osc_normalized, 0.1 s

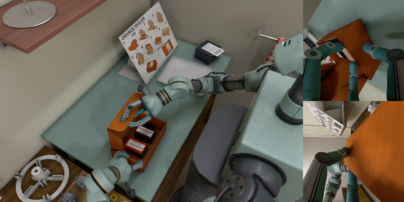R 475 69 221, 49 83 -28, -47 -2 -88, 0, tips 0 -15 148, 1 -1 143, -7 1 146. L 413 151 79, 4 -69 -73, -3 73 -69, 44, tips 0 30 146, 27 -16 147, -25 -15 146. Base. Camera 137 451 933, 33 -55 -76, -86 -51 -1

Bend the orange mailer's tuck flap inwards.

[0.000, 0.000, 0.000, 0.000, 0.010, -0.001, 0.70, 0.000, 0.000, 0.000, 0.000, 0.000, 0.000, 0.000, 0.000, 0.000, 0.000, 0.000, 0.000, 0.000, 0.000, 0.000, 0.59, 0.000, 0.000, 0.000, 0.000, 0.000, 0.000, -0.006, -0.010, 0.000, 0.000, 0.000, 0.000]
